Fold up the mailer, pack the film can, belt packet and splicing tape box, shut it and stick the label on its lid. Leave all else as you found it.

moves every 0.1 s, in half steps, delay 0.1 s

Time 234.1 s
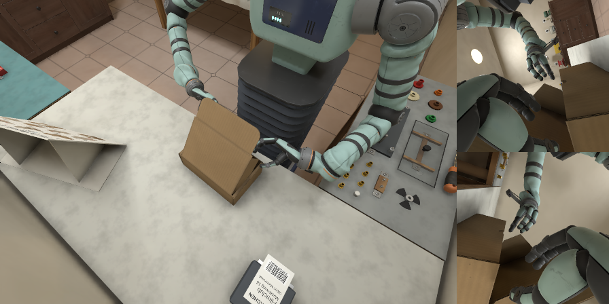C560 R476643363493536407590462478036t513516605i518564606m503565606e445611475 L516644328409536479535538415036t513488604i518439605m504441605e620637361

R458466551522498482500t500482500i500517500m500517500 L557466464522502482500t500517500i500483500m500482500
R447466551522498479500t500483499i500513500m500516500 L559466452524500479500t500519498i500482500m500482500
R454472541519500482500i500510499 L550472457520500483500t500514497i500486500m500486500
R477482522510500490500t500495499 L527484479510500493500t500506498i500492499m500491500
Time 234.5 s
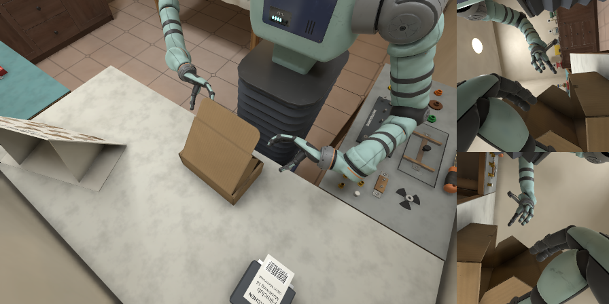C560 R468637374498549413585455473074t512496605i518583606m503583606e439595483 L529637322414549485540545420072t512505604i518420606m504421605e631629353

Lt501500500
L501496501500500500500t500497501
hold
R500498500
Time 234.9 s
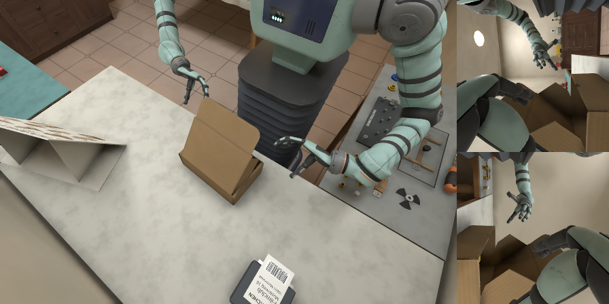C560 R465635377500553415583453471081t512491604i518586605m503588605e438590484 L532636319416553487542548422080t513511603i518414605m504412605e634626350

hold
hold
R501498499 L501500499
hold
hold
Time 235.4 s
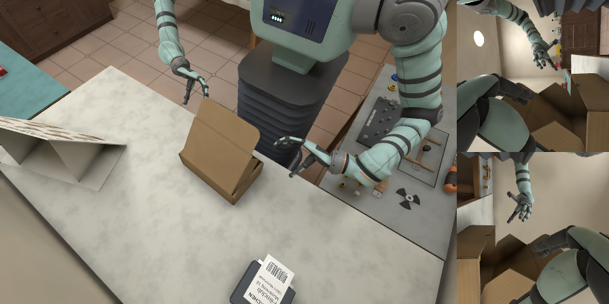C560 R465635377500553415583453471081t512491604i518586605m503588605e438590484 L532636319416553487542547422080t512509603i518414605m504412605e634626349

R486500491516502496500 L480458511501498499500
R471504478531504495500 L457418522t500505498i500493497m500494498
R464504474537504495500 L447406523503496497500t500510495i500488494m500490495
R462504475537506495500 L449406522
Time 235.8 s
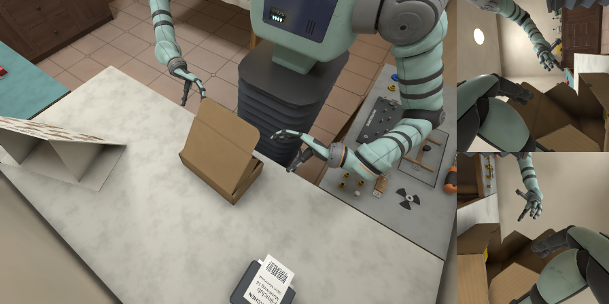C560 R462637375500562422582455464081t512491604i518586605m503588605e433585480 L527627321417553487543547423080t512509603i518414605m504411605e633625345

R462504475537506495500 L450404523503496500500t500506497i500490495
R464504474537504495500 L450406526504496499500e455482430
R465504475536504494500 L447420526506494497500e442484431
R465504475536504494500 L443436524506490494500e433486439
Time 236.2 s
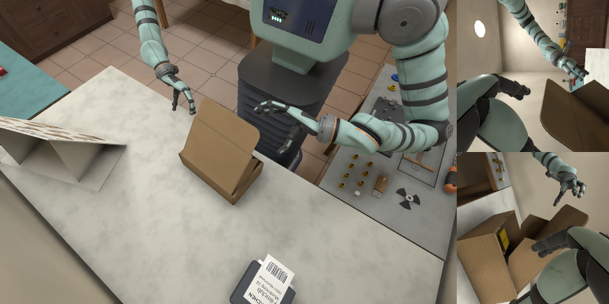C560 R454639369501581442578463450081t512491604i518586605m503588605e425573466 L515607326418556485546548426080t513518599i517405602m504402601e625621330

R465504475537504495500 L453460515510484490500
R464504474537506495500 L466480502516476485500
R467506474537506495500 L473490498519472482500
R470506471535504497500 L472492497519472482500
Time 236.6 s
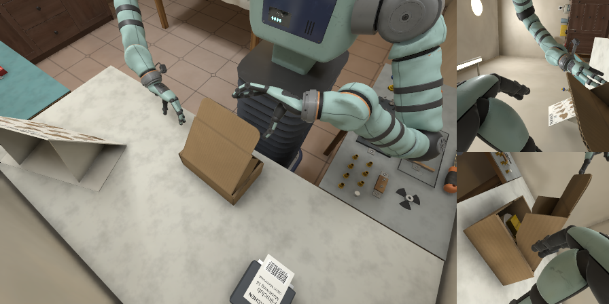C560 R445642364504594466575475439081t512491604i518586605m503588605e421563450 L505599329426564480559549436080t513518599i517404601m504402601e612618319

R472506468535504497500 L472494497519472482500
R475510460533504499500 L473498495519472482500e439502489
R486520436521498505500 L473500495519472482500
R496528415508494509500 L473500495519472482500
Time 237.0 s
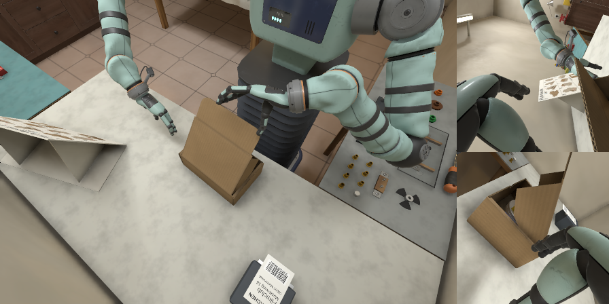C560 R439644358506599492572490432081t512491604i518586605m503588605e420558432 L499599327440576476578547458080t513518599i517404601m504402601e600618316

R509530405501492513500 L475502494519472482500
R522530407500492514500 L475504494519474482500
R538522422500496508500 L478506494519474482500
R552514439 L479508495519472482500
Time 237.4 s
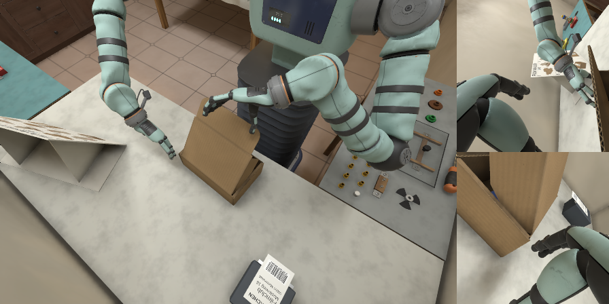C560 R438651340499600496576498435081t512491604i518586605m503588605e426564410 L493600326455586476589541479080t513518599i517404601m504402601e587615313

R560510450 L477508497519472482500
R562506455 L477508497519472482500
R563506456499500501500 L479510495516472482500e450486500
R562508463 L480510494516474482500
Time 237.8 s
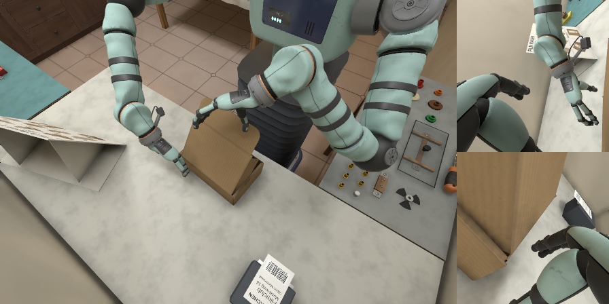C560 R451655325497600497577500436081t512491604i518586605m503588605e432567398 L488603324475595483596527507080t513518599i517404601m504402601e576611311

R550504488 L483512494519474482500
R534500509 L486512497519472482500
R517500515 L487512501517472481500
L486514508516476485500
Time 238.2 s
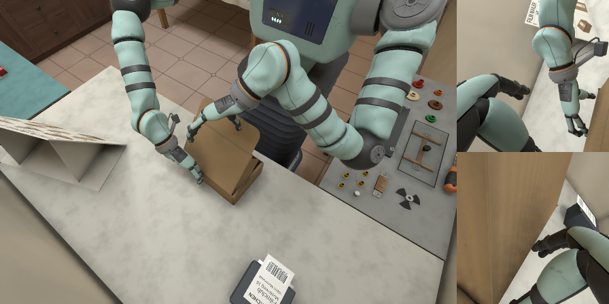C560 R462656322496600497577501436081t512491604i518586605m503588605e436566393 L484607323491599493595510530080t513518599i517404601m504402601e567607311

L485520528509486492500
Ri500502499 L488526551
L510536557497498503500
Ri500503499 L534546556494500506500
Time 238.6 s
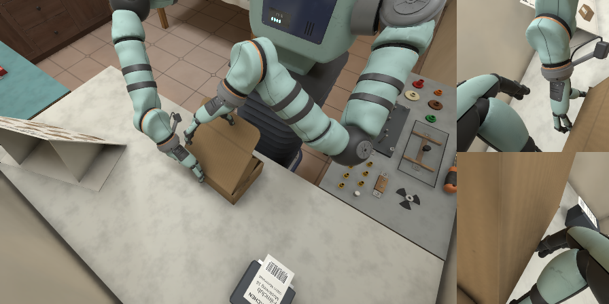C560 R462657322497600496577500436081t512491604i518586605m503588605e436566393 L481611327500600500591500541080t513518599i517404601m504402601e561606313

Ri500503499 L540546548494500506500
L533544537494500506500e535544525
Ri500501500 L528546532494500506500t501501499
L525548529494500506500
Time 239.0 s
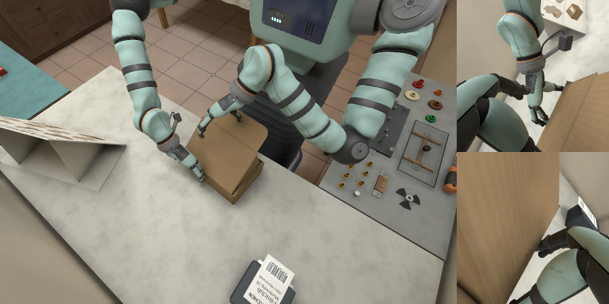C560 R462656322497600496577500436081t512491604i517587605m503588605e436566393 L488622339496600495591506541080t512518599i517404601m504402601e567616318

L524550525493500507500t502501499
L519550523493500507500
L517552520493500504500t502501500
L515554516493500504500t503501500
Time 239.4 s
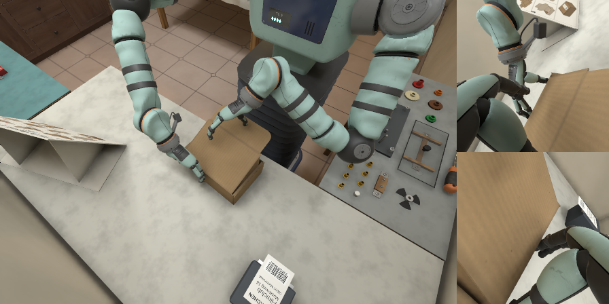C560 R462657322497600496577500436081t512491604i517588605m503588605e436566393 L492634344491599490590513541080t513518599i517404601m504402601e576623322

L512558513494500506500
L508554509494500506500t501501500e527502496
L506532506
hold
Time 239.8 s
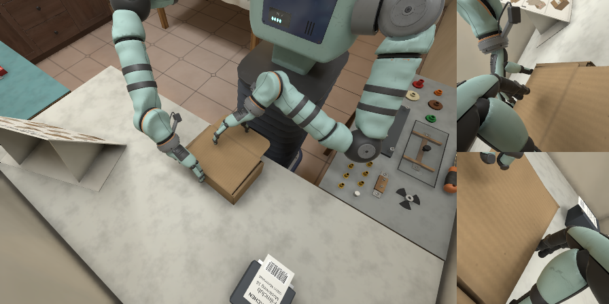C560 R462657322497600496577500436081t512491604i517587605m503588605e436566393 L494646347487598485590518540080t514519599i517404601m504402601e582625323

hold
Lt499500500
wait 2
L500516500496502504500t499499500
L500534500491500508500
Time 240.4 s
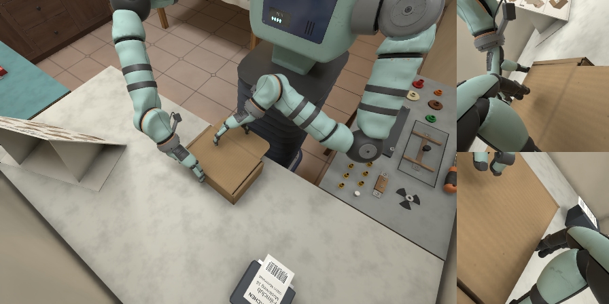C560 R462657322497600496577500436081t512491604i517588605m503588605e436566393 L495648347487598485590518540080t513519599i517404601m504402601e583625323

L500532497486500514500
L500526497477500519500
L499524496473500523500
L495522491474500525500e508502500
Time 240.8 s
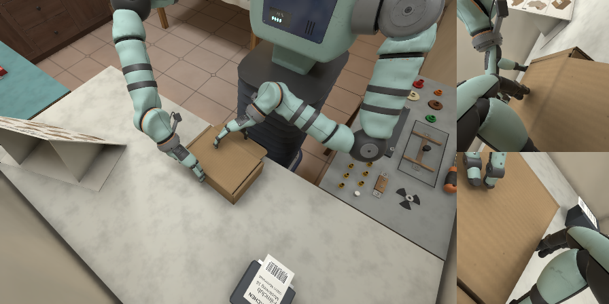C560 R462656323497600496577500436081t512491604i517588605m503588605e436566393 L494654346478594474588530537080t513519598i517404601m504402601e586626324

L490518487474500525500i500497497e502498496
L490516487474502522500t500499501i501497497
Ri501500500 L500512497483502514500
L510510507t501497501i500497498
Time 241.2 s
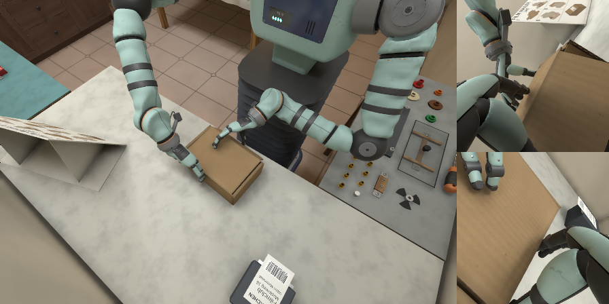C560 R462656323496600496577500436081t512491604i517588605m503588605e436567393 L493656345466585459582548531080t512520598i517404601m504402601e587627325

L515504513498500504500
L519496517498500504500t502497501i500498498
L519494520491500511500i501498497
L517498517483500517500t502499501i501497498
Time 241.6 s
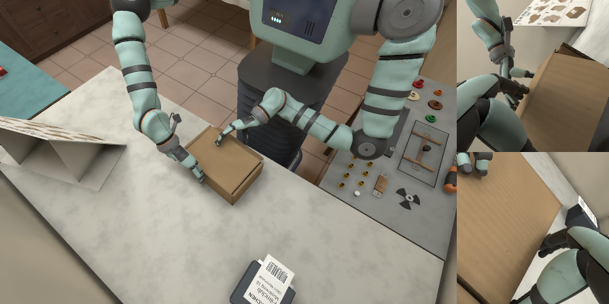C560 R462657322497600497577500436081t512491604i518587605m503588605e436567393 L495656347463582456581552529080t512518599i517403601m504402601e590629327

Ri501501500 L510500510477500519500t502500501i500500499e501502504
L503500503477502519500i500501500
L493482493483502517500
L486464486490500510500
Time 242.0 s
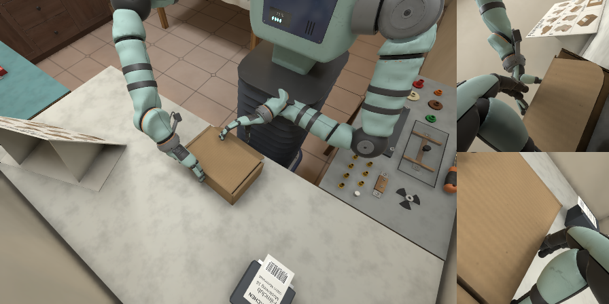C560 R462656322496600496577500436081t512491604i517588604m503588605e436566393 L497656349453569445573565520080t514519599i518402599m504402601e591630329

Ri502500500 L483456480500498500500
L482454478509500492500t498495501
L481458477517500486500t497494502e484480474
L481464477523500481500t496494502e479480476
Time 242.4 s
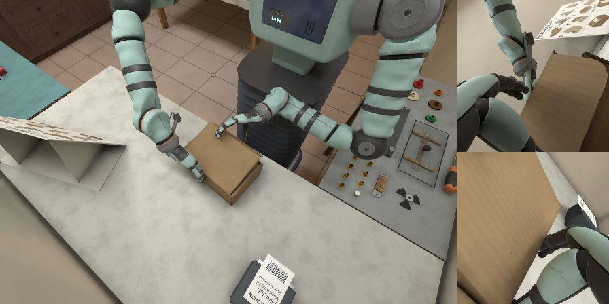C560 R462657322497600496576500435081t512491604i517587605m503588605e436566393 L494648346453569445573565520080t516521598i518403599m504402601e589628327

Ri503501500 L481472477526500478500e481484480
L481480477526500478500t497494502e478486483
L481486477526500478500t499494502e476484484
Ri502501499 L481492477526502478500e475482482
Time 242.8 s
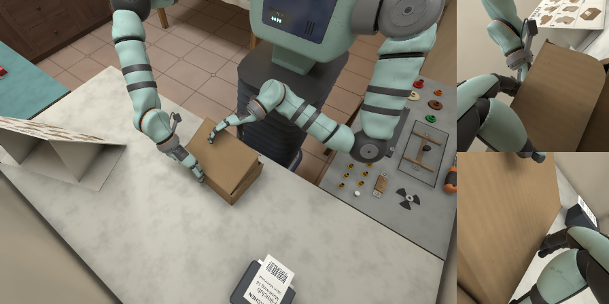C560 R462657322496600497576500435081t512491604i518587605m503588605e436566393 L490643341466585460582548531080t514520598i518403599m504402601e585625323

L481498477526502478500e475480482
L481502477524500479500e473480484
L488500487516500488500
Ri502505498
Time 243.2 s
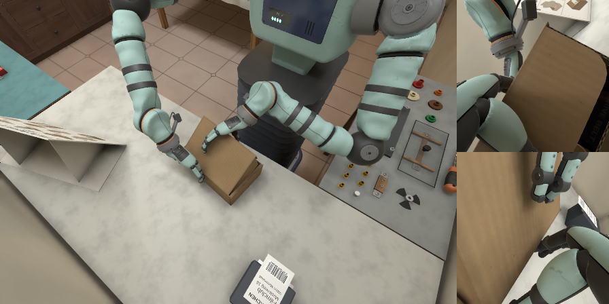C560 R462657322496600497576501435081t512491604i518584606m503588605e436566393 L486644336481596477588527538080t514518599i518403599m504402601e580621319

Lt498497501
Ri501506498
Ri501507498 L501494501t498501500i500502502m500503502
L504488504500506500500t499502500i500505503m500505503
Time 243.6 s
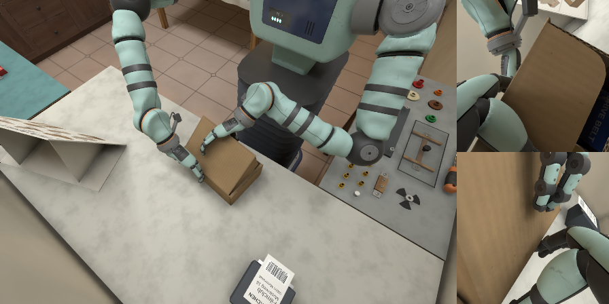C560 R462657322496600496576500436081t512491604i518586605m503588605e436566393 L485644336483596480589524539080t513517599i518403599m504402601e579621319

Ri501505498 L508484506500510500500t500502499i500507504m500507504
L511482503501508499500i500511504m500511503
L510484502503504497500t499495502i500503501m500501500
Ri501501500 L510496504500502500500t498485505i500508502m500502499
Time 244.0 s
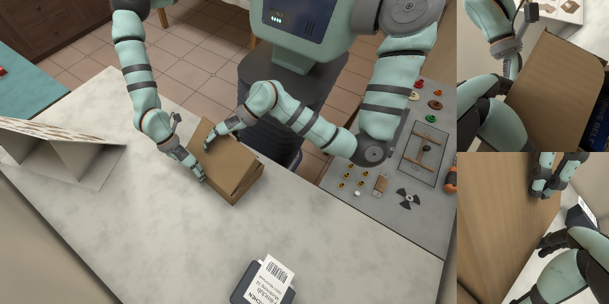C560 R462657322496600496576500436081t512491604i518590604m503588605e436566393 L487642336482597481591524535080t515520598i518409603m504409604e580619317

Ri501500500 L508510506496500504500t498490504i500502501m500497499
Ri500499500 L508516509490500510500t499494502i500504502
Ri500498501 L510518510487500512500i500505502m500500501
Ri500498500 L511518512486500514500i500507502
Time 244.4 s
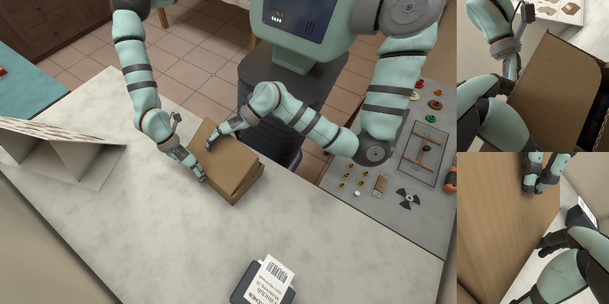C560 R462657322497600496577500436081t512491604i518590604m503588605e436566393 L488643337479595478590528533080t513512602i517409603m504410604e582621318

Ri500498500 L511516512488500511500
L510512510503500497500i500507502
Ri500500501 L508508509517500483500e490494493
L507508507523502478500i501510503
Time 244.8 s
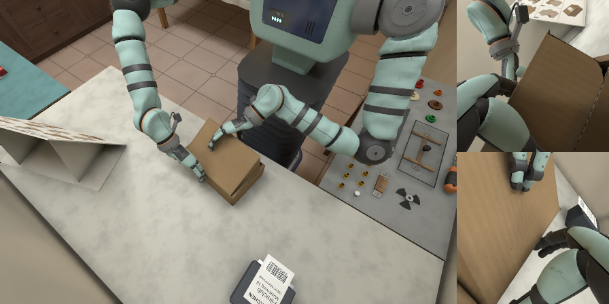C560 R462656322497600496577500436081t512491604i518588604m503588605e436566393 L490647339475593474589533533080t514512601i516406602m503409604e586623321

L506512506525502474500t499497501i502509504
L504518504528502471500i502510504
L503522503528502471500
L500528503526502469500
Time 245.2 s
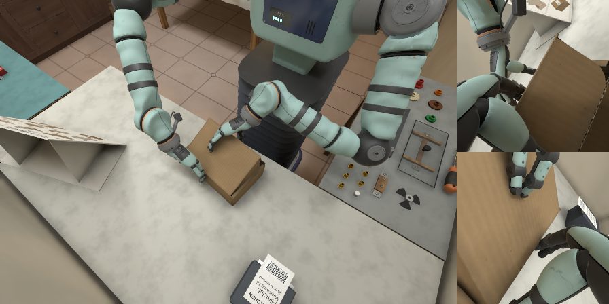C560 R462656323496600496577500436081t512491604i518588605m503588605e436567393 L491646340488599490592515537080t513509602i515401599m502402601e583621319

L500536503525502471500
L501540504519502474500
Lt500499500
Lt500498501i503516507m502513505
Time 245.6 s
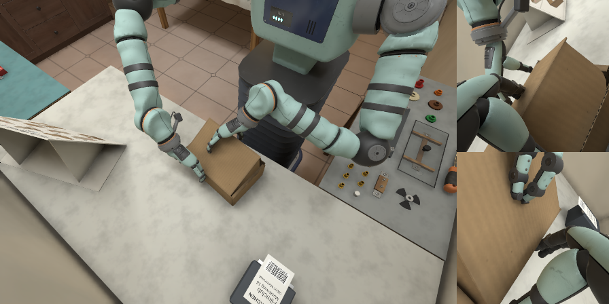C560 R462656323496600496577500436081t512491604i517588605m503588605e436567393 L491645340494600500593505537080t513509602i514400599m501399600e580619317

Lt500497501
Lt500496501i503517507
Lt500495501i503518508m502514505
R493490498 L506528506t500495501
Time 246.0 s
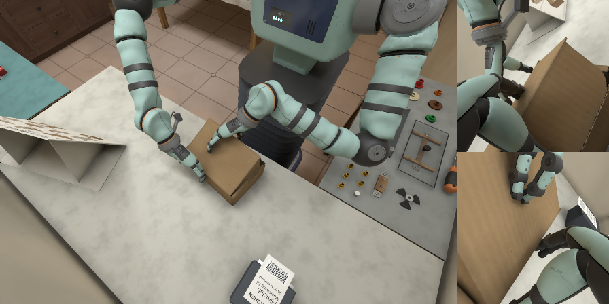C560 R462656323496600496577500436081t512491604i517588605m503588605e436567393 L491645340494600500592506538080t513506603i514400599m501399600e580619317

R483474497 L507504507t500495501i503519508m502515505
R472462502 L507478510t500496501i503520508
R467454518 L508458511t500496501i502519507
R468450536 L510454510i501514504m501507501
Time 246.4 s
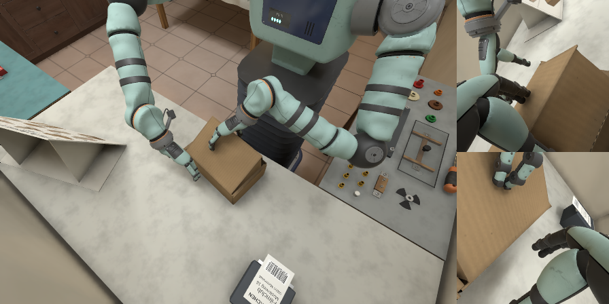C560 R458652322497600496577500436081t512491604i518588605m503588605e435564394 L491643341499600502593500537080t513502604i516408603m503408604e578618316

R468448550 L507472507m501504501
R466450557 Lt500503500i501500500m500501501
R463454557 L500496500t500505500m500501501
R477472536 Li501496499m500502500
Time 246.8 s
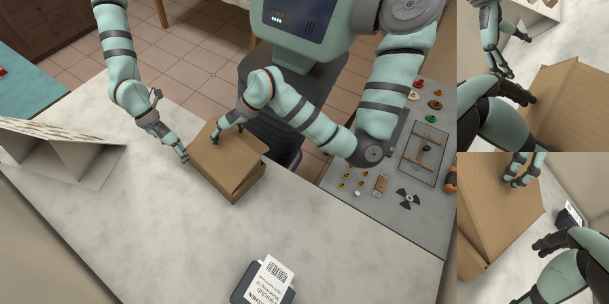C560 R450640333496600496577500436081t512491604i518588605m503588605e429554405 L493637342503600504593496537070t513501605i517421607m503415606e575616315

R493490513
Li500498499
hold
R503496503
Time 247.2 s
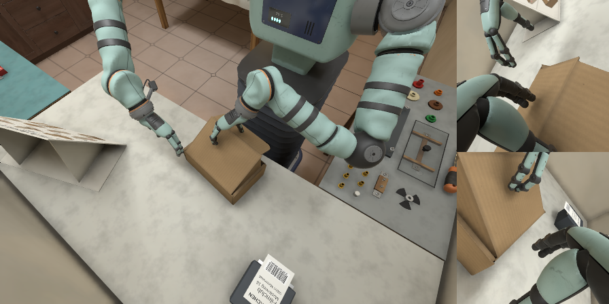C560 R447638336497600496577500436081t512491604i518588605m503588605e427551410 L492637342504600504593495536074t513505605i518418606m503417606e575615315

R498492507 L504496502
R497490508
R500492506
hold
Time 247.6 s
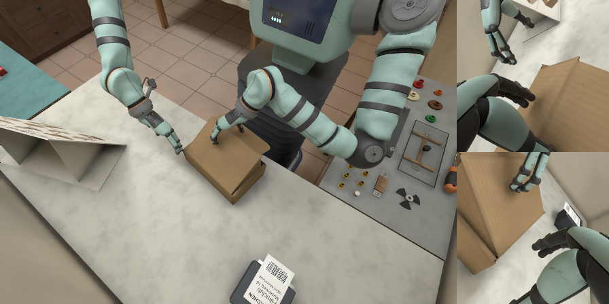C560 R447637337497600496577500436081t512491604i518588605m503588605e427550411 L492636342504600504593495536074t513505605i518417606m503417606e575615314

hold
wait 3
R503496503
hold
hold
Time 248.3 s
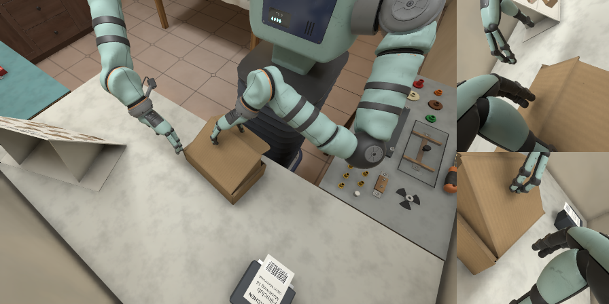C560 R447637338497600496577500436081t512491604i518588605m503588605e426550411 L492637342504600504593495536074t513505605i518417606m503417606e575615314

R506502497 L504494502499500501500t500501500i500499500m500498500
R520518481500504500500 L507470507490504510500t500507498i500492498m500493499
R536536463499512501500 L511448514483506517500t500513495i500487495m500487496
R545544454499514501500 L525460526478504521500t500514494i500487494m500487495
R545544454500514500500 L537486539477502522500t500510495
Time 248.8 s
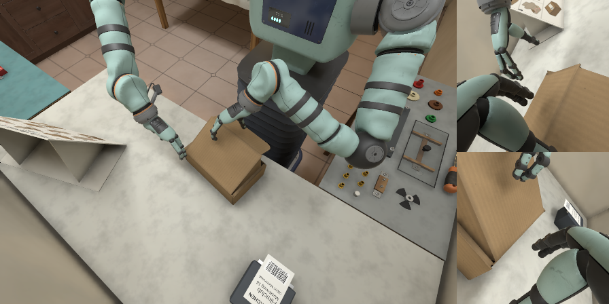C560 R451641333496600496574500433081t512491604i518588605m503588605e428553406 L493631343497600497594504534080t513510604i518411604m503411605e575614314

R545544457499512499500 L536508538477500522500t500504497i500496498m500496498
R546540461497510500500 L529522530478500524500
R545536468 L519532520480500522500
R543530478 L510532510480500519500
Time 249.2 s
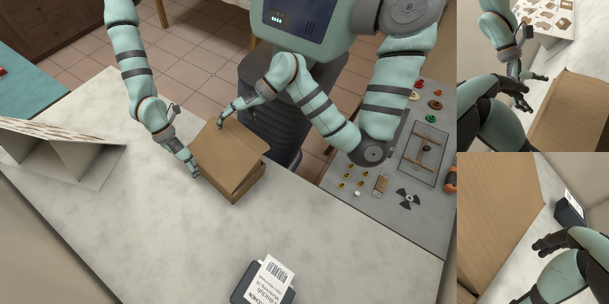C560 R460652324496600496568500426081t512491604i518588605m503588605e435560395 L500632350480596480591526531080t513519599i518402600m503402601e582620318

R534518495 L504520504488500511500
R522506509
hold
R503496506
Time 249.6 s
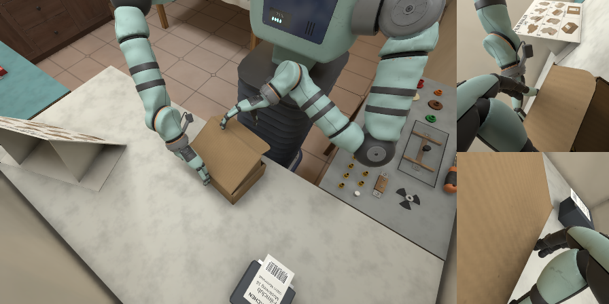C560 R467656321496600496567500426081t512491604i518588605m503588605e438562390 L501636351471591472589537528080t513518599i518403600m503402601e586622319

L500496500499500501500
hold
hold
L500510503494500506500
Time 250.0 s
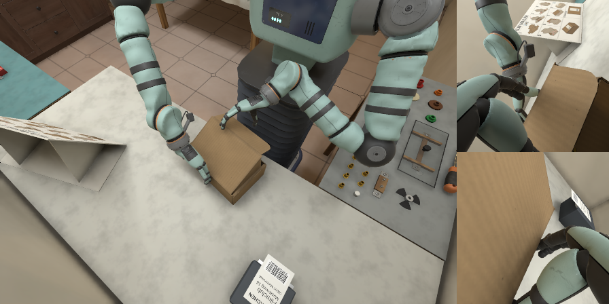C560 R468656322496600496567500426081t512491604i518588605m503588605e438562390 L500636350471591471588537528080t513518599i518403600m503402601e586621318

L498522504488500511500
Ri499500500 L498526504486500514500e506498497
L496524501486498514500e501498499
L490520493483498517500e499496496
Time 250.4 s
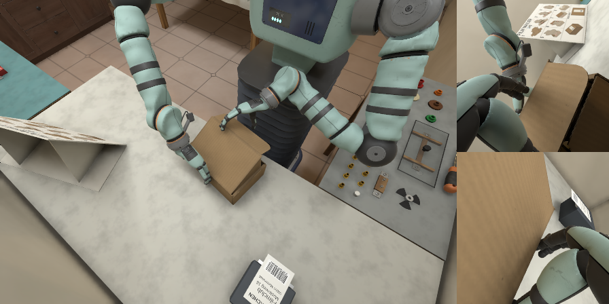C560 R468656322496600496567500426081t512491604i518588605m503588605e438562390 L500640351465587465586545525080t513518599i518403600m503402601e587622319

R501498501i500499500 L483514485483500517500
L479506478
Ri501500500 L478498477501500499500
L478494477512500489500
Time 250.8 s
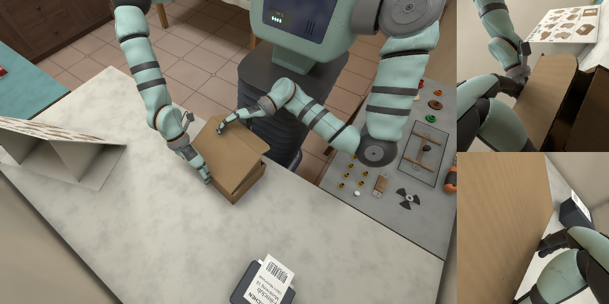C560 R468656322496600496567500426081t512491604i517587605m503588605e438562390 L496644347457578456580556520080t513519599i518403600m503402601e586620317

L478492477520500481500
Rt501500500 L476494478525500476500t498500501e475472477
L476498478525500474500i500502501e472468474
Ri502500500 L479500478525500474500t497499501
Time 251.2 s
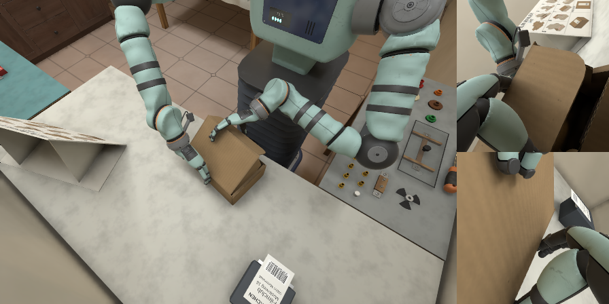C560 R468656322496600496567500426081t512491604i517588605m503588605e438562390 L491643342467588467586543527080t515520598i518401599m503402601e582616314

L481502480523500478500i500502500
L489500488514502486500t497497501i501503501
Rt502499500 L497500497t497497501
Lt497496501
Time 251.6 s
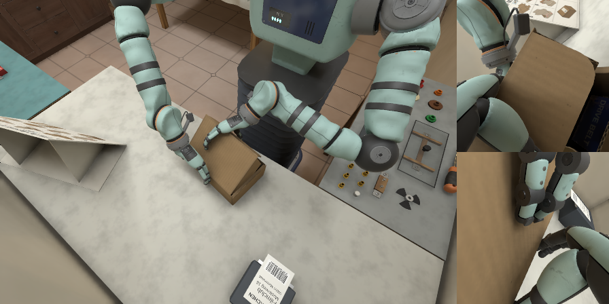C560 R467656322496600496567499426081t512492604i517587605m503588605e438562390 L488644339480596480591526532080t514521599i517402599m503402601e578611311

L500502500500500497500
Lt497496501
Ri502500499 Lt496496501
L500502497t498499500i500501500m500503502
Ri502500500 L500498494t499493503i500504502m500503501
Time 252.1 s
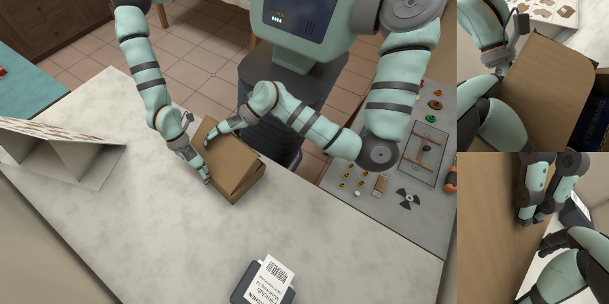C560 R467656322496600496567500426081t512491604i517586605m503588605e438562390 L488644339480596481591525532080t514519598i518403599m503402601e578611311

Rt502500500i502499501 L502496493499502499500t499479506i500513504m500508501
R504496502500500500500i502498501 L502494490502502496500t499464507i499522506m500512502
Ri502496501 L503492492506502492500t499463505i499524505m500512501
R503498503i501495501 L507490496503500494500i499524504m500508501
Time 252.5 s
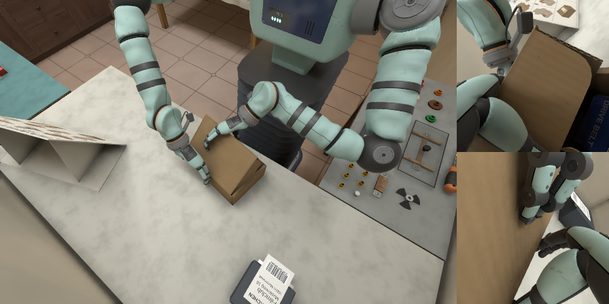C560 R467656322496600496567500426081t514491604i518585605m503588605e438562390 L488643337481597482592524532080t514503604i518408601m503412603e578610309

Rt499500500i501495501 L510492502499500499500t500476499i499529504m500511502
Ri499501500 L508494503t500479500i499528504m500512503
Ri499505499 L506494503504500496500t500481500i499525503m500511502
Ri499506499 Lt501481494i500523497m500514499
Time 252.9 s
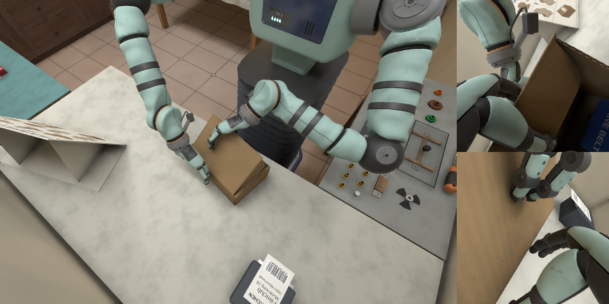C560 R467656322496600496567499426081t513491604i519582606m503588605e438562390 L489641337482597482592523532043t513481606i517425607m503424605e579609309

Ri499504499 L504500502t500493496i500518497m500507499
Lt500504498i501511498m500500499
Lt499512501i500505499m500495501
Lt499514501i501501500
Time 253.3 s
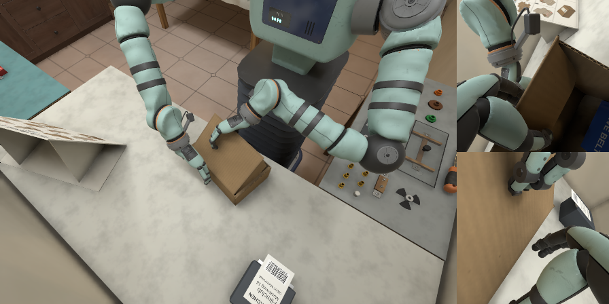C560 R468656322496600496567500426081t513491604i518587605m503588605e438562390 L489641337483597484592522532036t514478604i517428606m503431604e579609308

Lt498511501i501500500
Lt498508500i501499500m500498500
Lt498505500m500498500
Lt498503500i500499500
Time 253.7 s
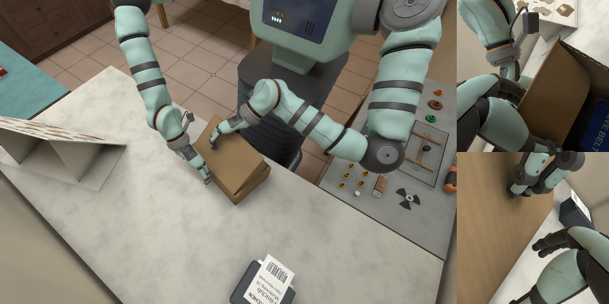C560 R468656322496600496567500426081t513491604i518587605m503588605e438562390 L489641337483597484592521532053t514492605i518426606m503426606e579609309

Lt498502500
Li500499500m500499500
Lt498501500
Lm500499500
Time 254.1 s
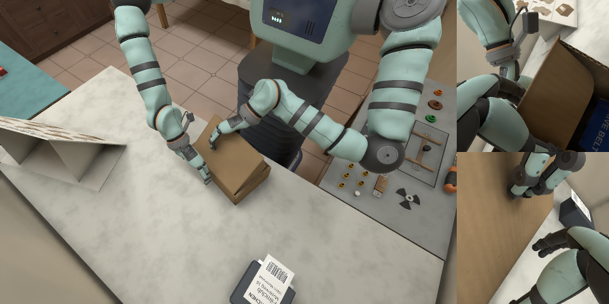C560 R468656322496600496567500426081t513491604i518587605m503588605e438562390 L489641337484597484592521532060t514497605i518425606m503425606e579609308

Li500499500
hold
hold
L506502506497500503500t499499500
